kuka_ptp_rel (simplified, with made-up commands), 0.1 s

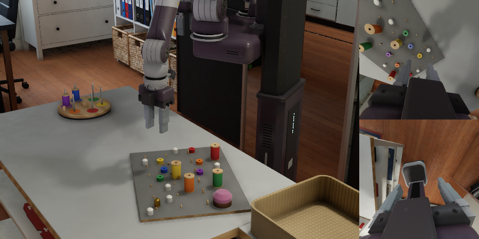R joints -14 7 27 123 0 24 13, 327 -123 217, 0 0 -100, 0 -100 0, 94. L joints 99 44 17 81 1 37 -18, -7 643 141, 2 0 -100, 99 -15 2, 42. Torso joints 799. Base. Camera -808 1870 789, 47 -79 -39, -86 -50 -1

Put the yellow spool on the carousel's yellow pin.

L: PTP_REL {A1 2.09, A2 3.27, A3 -1.17, A4 -3.66, A5 -0.06, A6 1.60, A7 -0.81}
